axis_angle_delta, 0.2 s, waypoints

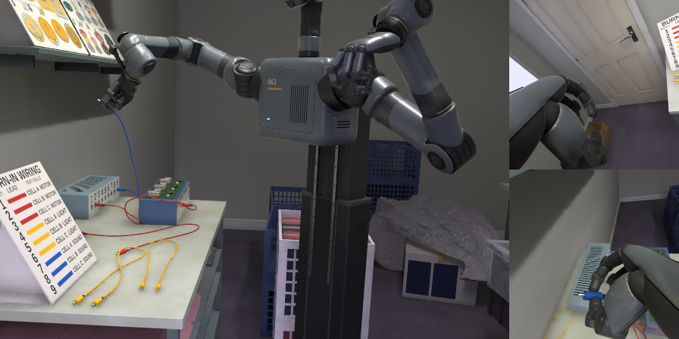R 463 -500 1221, 59 -39 -71, -69 -70 -19, 0, tips 16 35 107, 25 55 109, 6 45 63, -14 43 56. L 392 440 1298, 20 -2 -98, -97 11 -20, 10, tips 18 -28 107, 26 -65 109, 6 -44 75, -13 -40 67. Base. Camera 1229 1117 1307, -65 -74 -16, -75 66 4

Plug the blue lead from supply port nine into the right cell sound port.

right position: -2.3 -2.1 -0.8; rotation: 0.33 0.50 -0.80 1.9; thumb: 0.2 0.6 -0.2; index: -0.1 -0.6 -0.4; middle: 0.0 0.0 0.0; ring: 0.0 0.0 0.0
left position: 0.0 0.0 0.0; gripper: 1.0; thumb: 0.0 0.0 -0.1; index: 0.0 -0.1 0.0; middle: 0.0 0.0 0.0; ring: 0.0 -0.1 0.0
base: 0.0 0.0 0.0
